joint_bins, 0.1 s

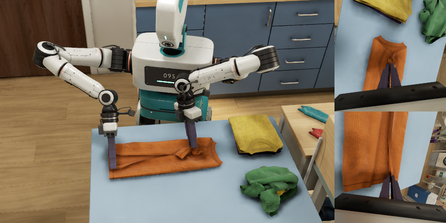R joints 126 51 -126 133 -117 55 -14, 479 -165 843, 59 16 -79, 76 20 61, 5. L joints 137 23 -114 127 110 -78 39, 352 125 878, 24 21 -95, 76 57 32, 5. Torso joints 204. Base. Camera 1490 167 2037, -75 -10 -66, -14 99 2

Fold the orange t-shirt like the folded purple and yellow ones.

128 128 128 128 128 128 128 14 125 135 129 117 132 123 105 14 128 128 128 128
